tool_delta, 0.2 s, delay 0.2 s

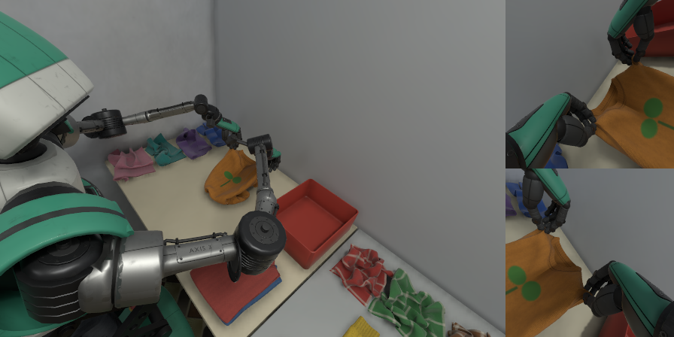R 84 584 712, 3 100 6, 38 -6 92, 0, tips 16 42 122, 21 58 125, 4 57 125, -12 53 122, -28 55 109. L -44 584 852, 6 100 1, -96 6 -26, 0, tips 16 -44 122, 21 -58 125, 4 -55 124, -12 -53 121, -28 -54 110. Base. Camera 707, 5 63 77, 100 -8 0

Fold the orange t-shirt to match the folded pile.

R499499499500500500501t501513495i500490497m500497498r500500500l500500500 L500500499501500500500t501488495i499511496m500503499r500500500l500499500 B500500500
